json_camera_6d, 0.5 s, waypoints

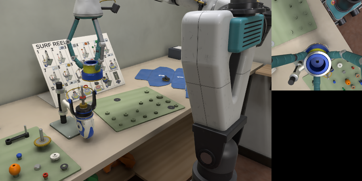R -140 -83 766, 0 92 39, -32 37 -87, 47, tips 0 -28 199, 26 16 199, -27 16 199. Camera 486, 1 -92 -39
{"arm": {"position": [-0.140, -0.083, 0.766], "rotation": [0.948, 0.128, -0.292, -0.319, 0.367, -0.874], "gripper": 0.047, "thumb": [0.000, -0.028, 0.199], "index": [0.026, 0.016, 0.199], "middle": [-0.027, 0.016, 0.199]}}

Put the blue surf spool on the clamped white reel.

{"arm": {"position": [-0.170, -0.063, 0.739], "rotation": [0.965, 0.119, -0.234, -0.261, 0.371, -0.891], "gripper": 0.033, "thumb": [0.000, -0.010, 0.194], "index": [0.001, 0.000, 0.190], "middle": [0.000, 0.000, 0.190]}}
